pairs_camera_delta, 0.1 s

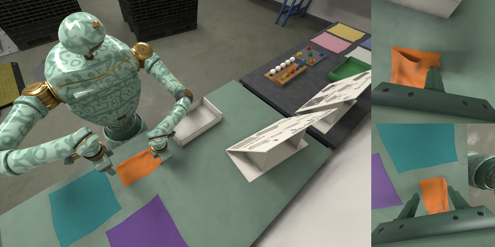R -319 173 698, 0 57 82, -60 -66 45, 70. L -114 174 850, 0 56 83, 61 65 -45, 0. Base. Camera 818, 0 -57 -82

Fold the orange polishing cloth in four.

L: position x=+0 y=+1 z=+1 grip=+1 | base forward=+0 left=+0 turn_left=+0.0
